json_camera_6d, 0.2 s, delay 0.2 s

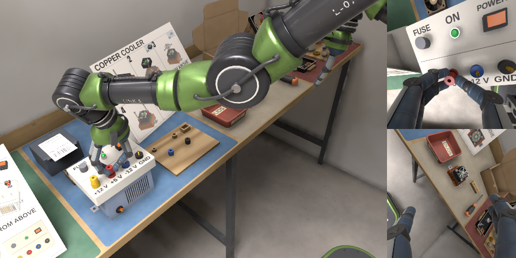R 373 -215 1000, -39 41 83, -25 -91 33, 126, tips 0 -75 146, 12 74 147, -12 74 147. L -213 98 793, -15 82 55, 89 -12 43, 7, tips 0 14 144, 12 -12 146, -12 -10 146. Base. Camera 703, -7 -78 -63
{"right": {"position": [0.373, -0.215, 1.000], "rotation": [-0.888, 0.073, -0.454, -0.246, -0.910, 0.334], "gripper": 0.126, "thumb": [0.000, -0.075, 0.146], "index": [0.012, 0.074, 0.147], "middle": [-0.012, 0.074, 0.147]}, "left": {"position": [-0.213, 0.098, 0.793], "rotation": [-0.421, -0.551, 0.720, 0.895, -0.124, 0.429], "gripper": 0.007, "thumb": [0.000, 0.014, 0.144], "index": [0.012, -0.012, 0.146], "middle": [-0.012, -0.010, 0.146]}, "base": [0.000, 0.000, 0.000]}

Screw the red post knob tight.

{"right": {"position": [0.373, -0.215, 1.000], "rotation": [-0.888, 0.074, -0.454, -0.246, -0.910, 0.334], "gripper": 0.126, "thumb": [0.000, -0.075, 0.146], "index": [0.012, 0.074, 0.147], "middle": [-0.012, 0.074, 0.147]}, "left": {"position": [-0.214, 0.099, 0.790], "rotation": [0.582, -0.541, 0.607, 0.805, 0.491, -0.334], "gripper": 0.000, "thumb": [0.000, 0.002, 0.140], "index": [0.012, -0.003, 0.143], "middle": [-0.012, -0.004, 0.144]}, "base": [0.000, 0.000, 0.000]}
